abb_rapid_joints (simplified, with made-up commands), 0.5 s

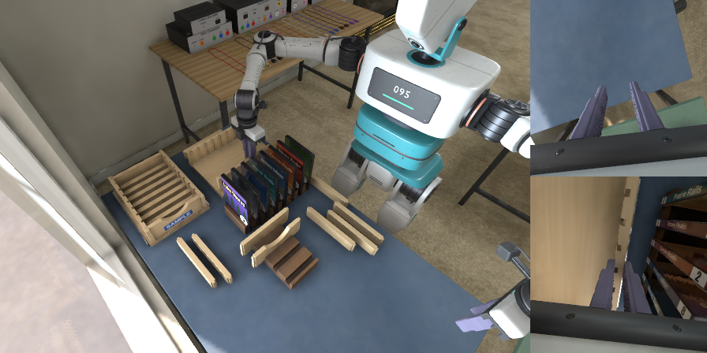R joints 80 66 -87 106 -95 85 -140, 435 -341 871, 0 1 -100, 2 100 1, 13. L joints 104 65 -94 78 -79 99 -89, 478 437 1008, -3 -13 -99, -98 22 0, 38. Torso joints 356. Base. Camera 917 279 1693, -43 -48 -77, -74 68 -1
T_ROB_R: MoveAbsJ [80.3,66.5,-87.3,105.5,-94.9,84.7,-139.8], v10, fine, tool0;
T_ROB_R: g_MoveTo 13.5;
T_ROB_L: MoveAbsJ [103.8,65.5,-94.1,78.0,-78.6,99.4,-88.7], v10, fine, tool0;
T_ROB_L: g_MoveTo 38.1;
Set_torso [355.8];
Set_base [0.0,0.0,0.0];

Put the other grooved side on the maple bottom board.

T_ROB_R: MoveAbsJ [77.9,65.8,-88.2,104.3,-96.7,81.8,-140.1], v40, fine, tool0;
T_ROB_R: g_MoveTo 0.0;
T_ROB_L: MoveAbsJ [103.7,65.3,-94.1,77.8,-78.6,99.4,-88.7], v10, fine, tool0;
Set_base [0.1,0.0,0.0];
